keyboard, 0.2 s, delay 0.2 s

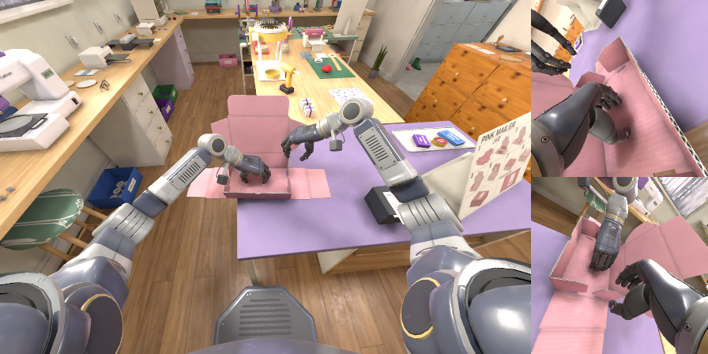R 107 449 454, -7 99 8, -95 -9 31, 36, tips 15 23 124, 21 73 125, 4 75 125, -12 75 121, -28 78 110. L -43 558 426, 0 99 14, -100 1 -6, 53, tips 14 -16 124, 21 -83 125, 4 -84 125, -13 -85 122, -28 -87 109. Base. Head -2 51. Camera 1376, 0 78 62, 100 0 0

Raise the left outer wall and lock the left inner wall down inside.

R> a6 r1 s2 i4 q5 l4 middle 0 -2 -1 ring 0 -2 0 little 0 -2 0 L> z5
